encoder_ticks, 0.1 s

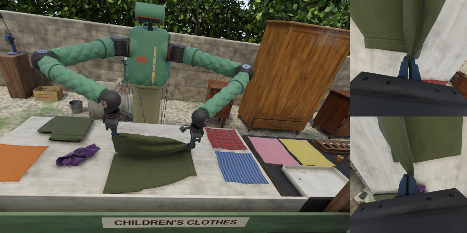R joints 86 36 -94 94 95 -89 -32, 792 -125 1009, -19 0 -98, 98 0 -19, 3. L joints 90 51 -110 101 94 -77 -42, 737 306 920, -18 -1 -98, -98 0 18, 5. Torso joints 766. Base. Camera 1568 55 1565, -86 13 -48, 8 99 12
3022,2458,979,3120,3125,1035,1681,3,3072,2633,798,3199,3117,1175,1573,5,766,0,0,2048

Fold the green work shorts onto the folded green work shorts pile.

3009,2433,979,3059,3124,1031,1645,5,3061,2616,801,3163,3129,1168,1554,0,765,0,0,2048
